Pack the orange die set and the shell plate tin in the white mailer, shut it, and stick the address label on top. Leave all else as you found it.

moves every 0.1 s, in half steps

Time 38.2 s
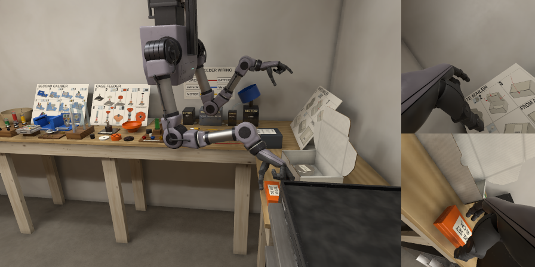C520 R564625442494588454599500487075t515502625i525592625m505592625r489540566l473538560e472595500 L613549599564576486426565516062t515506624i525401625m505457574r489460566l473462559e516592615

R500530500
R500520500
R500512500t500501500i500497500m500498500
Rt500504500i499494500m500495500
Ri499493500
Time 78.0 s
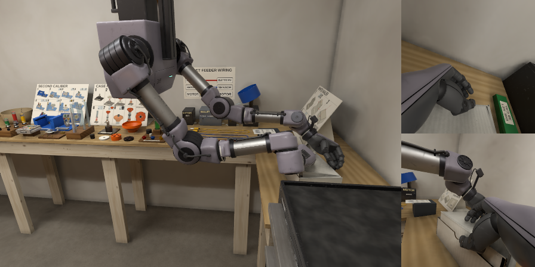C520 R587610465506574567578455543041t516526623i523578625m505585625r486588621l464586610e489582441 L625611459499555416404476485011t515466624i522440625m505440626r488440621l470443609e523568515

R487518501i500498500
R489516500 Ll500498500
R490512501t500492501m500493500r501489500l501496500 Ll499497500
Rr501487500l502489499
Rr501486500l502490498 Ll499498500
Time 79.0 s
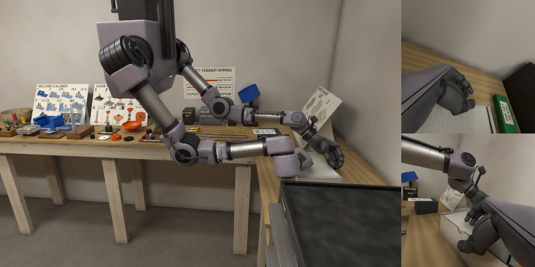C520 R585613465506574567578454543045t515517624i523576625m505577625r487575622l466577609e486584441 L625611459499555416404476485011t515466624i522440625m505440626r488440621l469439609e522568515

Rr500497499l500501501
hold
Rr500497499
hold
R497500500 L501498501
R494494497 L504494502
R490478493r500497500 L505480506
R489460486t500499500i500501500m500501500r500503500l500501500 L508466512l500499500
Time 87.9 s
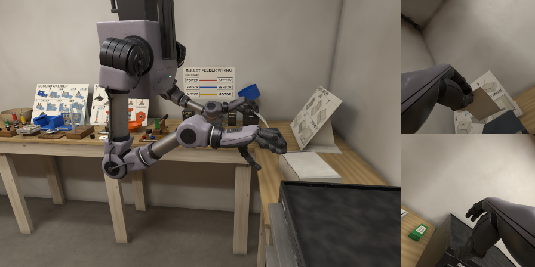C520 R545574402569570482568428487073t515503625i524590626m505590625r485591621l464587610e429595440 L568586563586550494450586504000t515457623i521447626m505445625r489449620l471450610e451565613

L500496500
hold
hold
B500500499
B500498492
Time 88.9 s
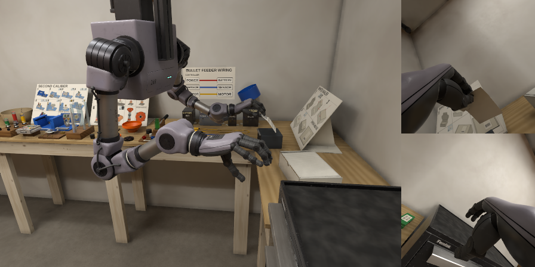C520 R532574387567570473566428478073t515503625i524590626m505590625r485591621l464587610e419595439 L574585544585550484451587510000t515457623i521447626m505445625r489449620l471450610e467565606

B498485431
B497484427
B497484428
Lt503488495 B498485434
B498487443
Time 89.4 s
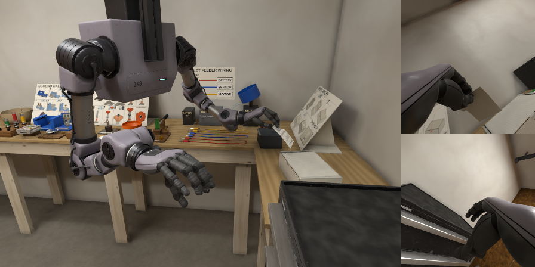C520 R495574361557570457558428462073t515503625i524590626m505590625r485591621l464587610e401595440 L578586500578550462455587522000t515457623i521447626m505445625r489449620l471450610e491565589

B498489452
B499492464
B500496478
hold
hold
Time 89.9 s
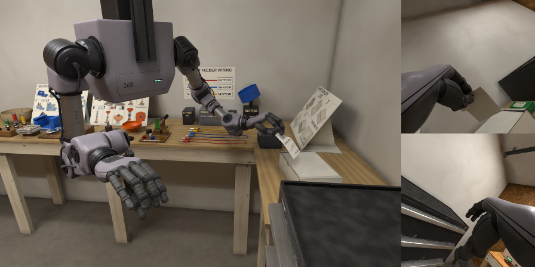C520 R474574351551570449552428454073t515503625i524590626m505590625r485591621l464587610e393595443 L576585477572550451459587528000t515457623i521447626m505445625r489449620l471450610e500565580

hold
hold
L501500499
L511498500500494497500
L523496501499486496500
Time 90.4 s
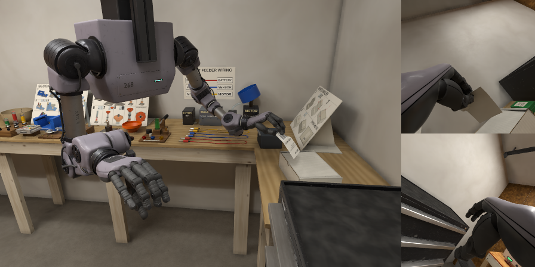C520 R475574351551570449552428454073t515503625i524590626m505590625r485591621l464587610e394595443 L577585478573549453459587527000t515457623i521447626m505445625r489449620l471450610e500566579

L538496500497476494500
L552496497499466493500
L564498489499458496500
L568500479499452499500
L560502468500456503500
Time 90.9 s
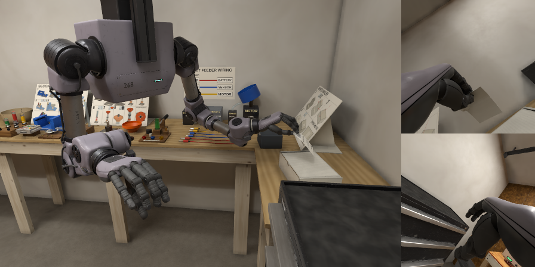C520 R475574351550570449552428454073t515503625i524590626m505590625r485591621l464587610e394595443 L592585477586545479456589512000t515457623i521447626m505445625r489449620l471450610e493585556

L546504465500462506500
L529504470500474506500
L516504476500484506500
L507502487
L502500496500498503500
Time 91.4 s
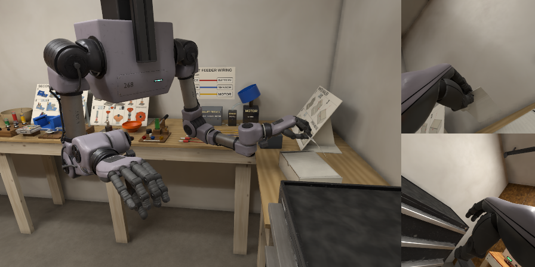C520 R475574351550570449552428454073t515503625i524590626m505590625r485591621l464587610e394595443 L600586471587550497450587502000t515457623i521447626m505445625r489449620l471450610e491594532

Lt503489496i499511495m500506497
hold
L500502500
L500512500
L497524500500498500500
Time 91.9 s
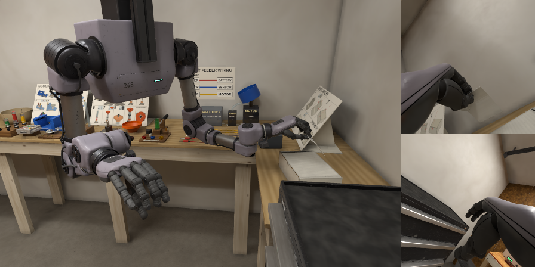C520 R475574351551570449552428454073t515503625i524590626m505590625r485591621l464587610e394595443 L600587471586550497450586502000t515457623i521447625m505445625r489449620l471450610e491594532

L494538500
L493550498500498500500
L492550500499498501500
L487544501500498503500
L484540501501500504500
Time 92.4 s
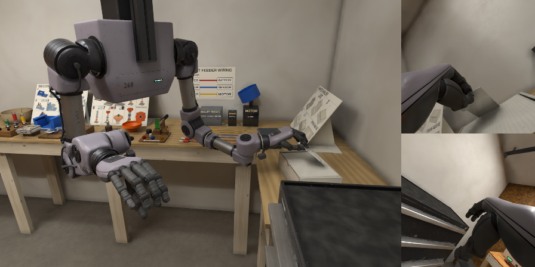C520 R475574351551570449552428454073t515503625i524590626m505590625r485591621l464587610e394595443 L597598471586551499449586500000t515457623i521447625m505446625r489449620l471450610e489594531

L483538500
L486536500498500504500
L486532500500500506500
L487526501500500506500
L489520500500500506500t502491497i499508497m500504498
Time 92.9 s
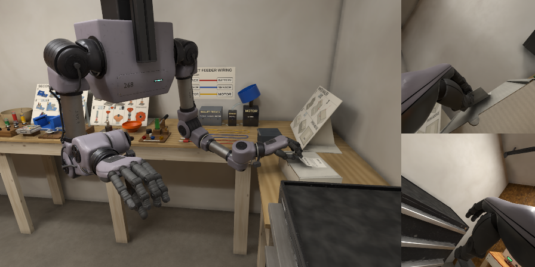C520 R475574351551570449552428454073t515503625i524590626m505590625r485591621l464587610e394595443 L593608471584554499446584500000t515457623i521447625m505446625r489449620l471450610e485595531

L494512500500500506500t501497499i500503499m500501499
L497508500501500507500t500501500i500499500m500499500
L500502500501500510500r500499500l500499500
L503496500500500511500t500499500r500500499
L507494499500500517500t500499500r500499500
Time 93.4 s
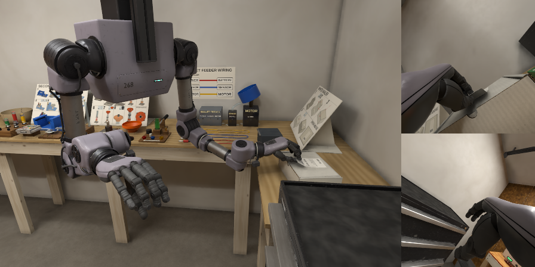C520 R475574351551570449552428454073t515503625i524590626m505590625r485591621l464587610e394595443 L593610471579561499439579501000t515459624i521446626m505444625r489448620l471449610e483595530

L510494499501500524500t500501500i500499500m500499500r500498500l500498500
L511494500501500527500t500505500i500495500m500495500r500495500l499495500
L511494500501498530500t500503500i500498500m500499500r500497500l499497500
L511494500501498530500t500505500i500496500m500497500r500495500l499495500
L510496499501500530500t500504500r500498501
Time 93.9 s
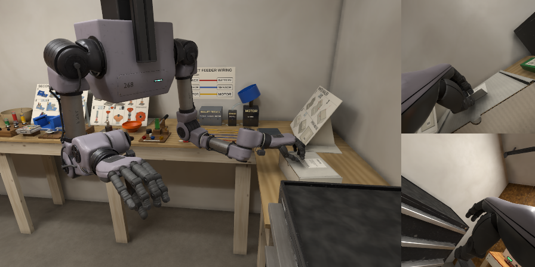C520 R475574351551570449552428454073t515503625i524590626m505590625r485591621l464587610e394595443 L595609471561579499421561500005t515462624i521443626m505442625r488443621l470445610e485595524

L511498500501500530500t501509500i500495500m500495500r500495501l499495499
L513500499501500530500t501513500i501493500m500492500r499492501l498493500
L510500499502500526500t501517500i501490500m500490501r499490500l498488500
L504500499502500520500t501515500r499492500l498489500
L497500500501498513500m500497500
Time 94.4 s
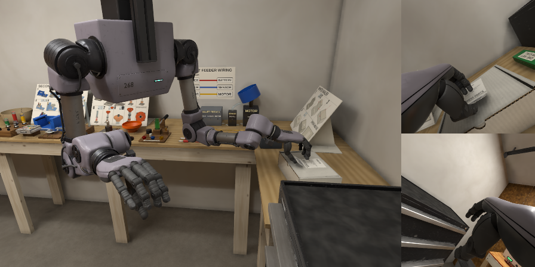C520 R475574351551570449552428454073t515503625i524590626m505590625r485591621l464587610e394595443 L596609471540592500408540501033t516479624i522432625m505431626r487432621l468432609e492595520

L494498500501498507500
L492498500500500506500t499502500
L492500500t499500500
L493500501500500503500t499497500
L490500501500500503500t499496501
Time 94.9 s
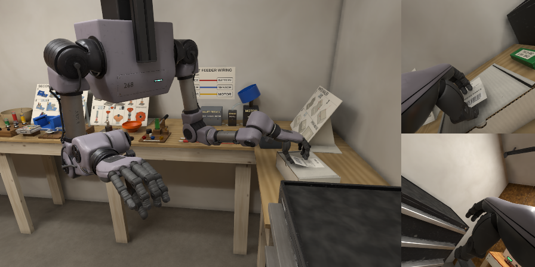C520 R475574351551570449552428454073t515503625i524590626m505590625r485591621l464587610e394595443 L594609471535593500407535501038t515483624i522430626m505431625r487430622l467429609e492595519

L483498500500500503500t500494501
L475498499501500504500
L470492501t500497500
L473486501500500500500
L483478500500500497500t500499500
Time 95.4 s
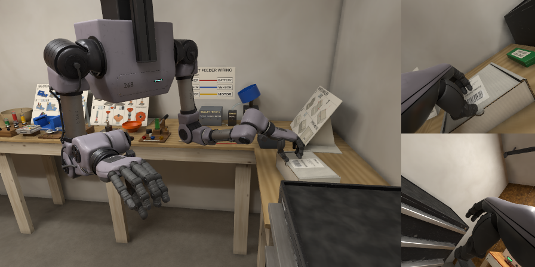C520 R475574351551570449552428454073t515503625i524590626m505590625r485591621l464587610e394595443 L588607471534594500406534501032t515477624i522430626m505431625r487430622l467429609e486596517

L496474501500500494500
L506474500500500494500
L508480500499500496500
L507490499
hold
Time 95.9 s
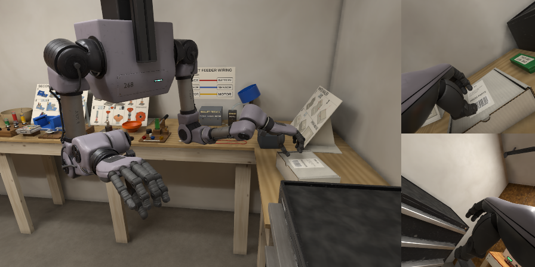C520 R475574351551570449552428454073t515503625i524590626m505590625r485591621l464587610e394595443 L589602471537593499407537501031t515476624i523430626m505431625r487430622l467429609e487596516

L500500500
hold
L503500500501500499500
L511500500500498497500
L525500501500498494500
R500500500 L545500501500498489500
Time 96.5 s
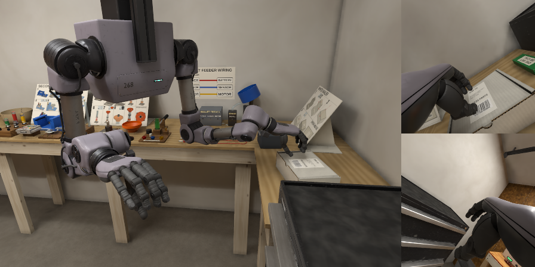C520 R474574351551570449552428454073t515503625i524590626m505590625r485591621l464587610e394595443 L593602471540592500408540500031t515476624i522430626m505431625r487430622l467429609e489596517

L562502502500496486500
L568508502500496486500
L568512502499496484500
L562518502499498484500
L552520500500500486500
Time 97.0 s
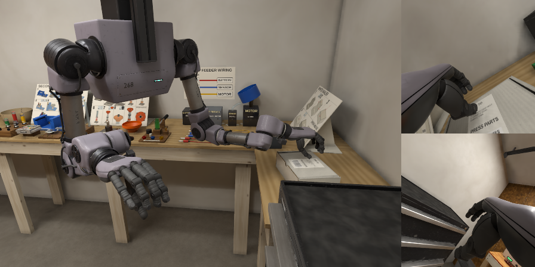C520 R474574351551570449552428454073t515503625i524590626m505590625r485591621l464587610e393595443 L611605471552585502415552497031t515476624i523430626m505431625r487430622l467429609e501594519

L538518500502500490500
L524512499500500494500
L511518500
L504522502
L499518501
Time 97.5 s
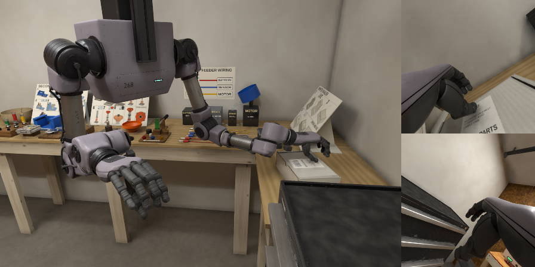C520 R474574351551570449552428454073t515503625i524590626m505590625r485591621l464587610e393595443 L616609471556583502417556498028t515473624i523430626m505431625r487430622l467429609e505593520

L499510501500500500500
L499498501t500505501
L496488501t500506501
L467488501500500511500t499506501
L443496498499500520500t500502500
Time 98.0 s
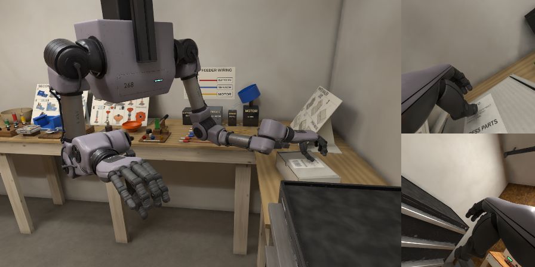C520 R475574351551570449552428454073t515503625i524590626m505590625r485591621l464587610e393595443 L611607471551586501414551497032t515478625i523430626m505430625r487430622l467429609e503593520

L456512497500500514500t500499500
L484522498500500506500
L500516500
hold
L499500501t500504501
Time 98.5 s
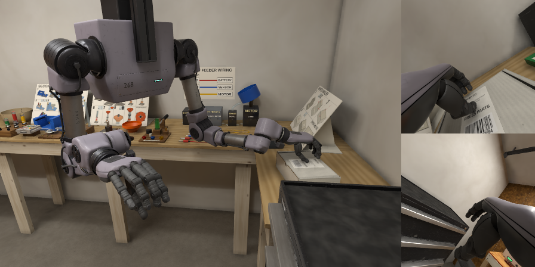C520 R475574351551570449552428454073t515503625i524590626m505590625r485591621l464587610e393595443 L607609471547588501412547497027t515472624i523430626m505430625r487430622l467429609e499594519

L496490501500500503500t500505501
L469486499500500511500t499506501
L442490497499500520500t500502500
L453512497501500516500t500499500
L484526501
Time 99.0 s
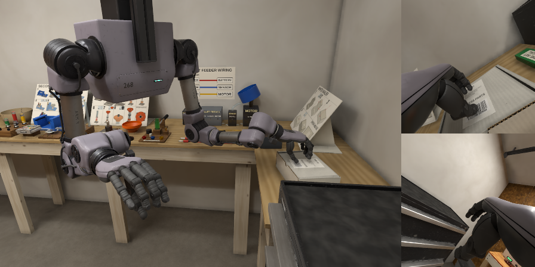C520 R474574351551570449552428454073t515503625i524590626m505590625r485591621l464587610e393595443 L598610471537593501407537497031t515476624i523430626m505430625r487430622l467429609e494595518

L501520501t500499500
L501514501
hold
Lt500504501
L501512501t500505501
hold
L501510501t500506501
L501500501
L501490501t500508501i500499500m500499500r500499500l500499500
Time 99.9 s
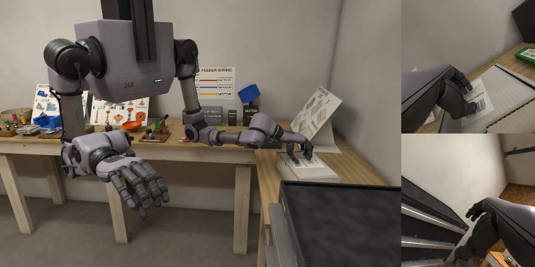C520 R475574351551570449552428454073t515503625i524590626m505590625r485591621l464587610e393595443 L598610471537593501407537498029t515474624i523430626m505430625r487430622l467429609e494595518

L500480500t500508501
L499474501500500497500t500503500i500498500m500498500r500498500l500498500
L489464505500500494500t500502500i500495500m500495500r500495500l499496500
L474454508500500492500t500499500i500498500m500498500r500498500l500498500
L459452512500500486500t500502500i500496500m500495500r500496500l499496500
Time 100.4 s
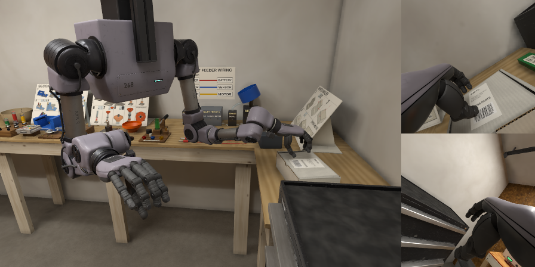C520 R475574351551570449552428454073t515503625i524590626m505590625r485591621l464587610e393595443 L595601472541591501409541498040t515481625i523426626m505426625r487426622l466426609e492595517

L444450517501500480500t500501500i500499500m500499500r500499500l500499500
L437454521499500479500t500504500i500496500m500495500r500495500l499496500
L439456520499500479500t500501500i500499500m500499500r500499500l500499500
L440456518502500479500t500503500i500496500m500496500r500496500l499496500
L444460517501500480500t500506500i501494500m500494500r499494500l499496500
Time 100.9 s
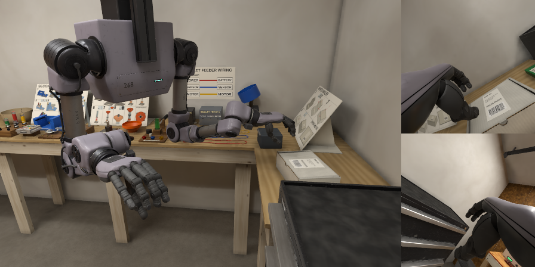C520 R475574351551570449552428454073t515503625i524590626m505590625r485591621l464587610e394595443 L579588477558582502418558498046t515484625i523423626m505422625r486423622l465422609e471595518

L457472513499500484500t500509500i501491500m500491500r499491500l499494501
L473482509500500489500t500511500i501489500m500490500r499490500l499493500
L487490504t500509500m500492500r499492500l499494500
hold
Ll500498500
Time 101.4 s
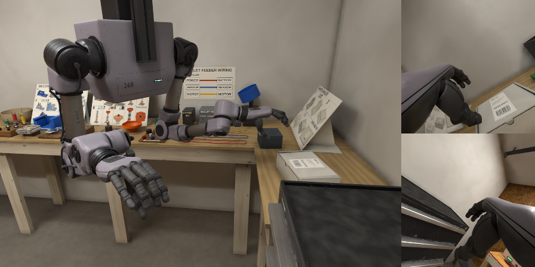C520 R474574351551570449552428454073t515503625i524590626m505590625r485591621l464587610e393595443 L573583479564576502424564498072t515497625i524410626m505410625r485410622l463412609e460593519

Ll499498499
hold
hold
hold
hold
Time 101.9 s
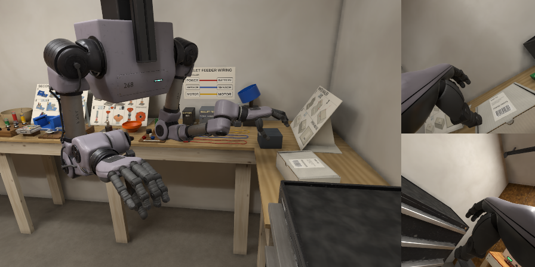C520 R474574351551570449552428454073t515503625i524590626m505590625r485591621l464587610e393595443 L573583479564577502424564498073t515498625i524410626m505409625r485409622l464413610e460593519

hold
hold
hold
hold
hold
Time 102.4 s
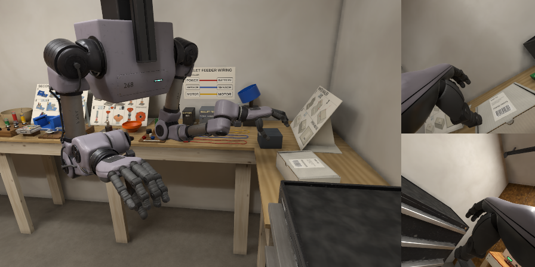C520 R474574351551570449552428454073t515503625i524590626m505590625r485591621l464587610e393595443 L573583479564577502424564498073t515498625i524410626m505409625r485409622l464413610e460593519

done
